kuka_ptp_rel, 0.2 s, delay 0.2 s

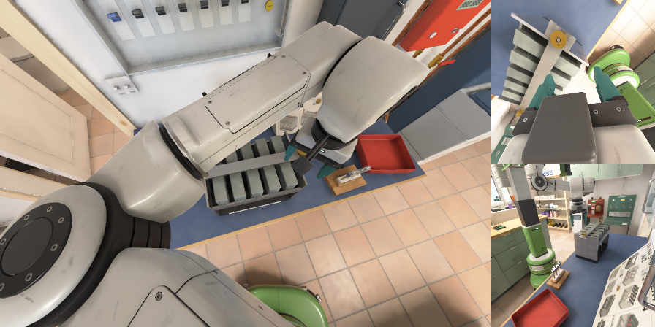R joints -70 79 90 123 -81 -96 -21, 669 56 285, 0 1 -100, -52 -86 -1, 77. Torso joints 532. Camera 502 197 649, 41 1 -91, 3 -100 0

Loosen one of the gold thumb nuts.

PTP_REL {A1 1.67, A2 1.49, A3 0.58, A4 -2.05, A5 -1.22, A6 1.28, A7 19.95}
GRIP(63.0)
SET_torso({t1 -1.5})
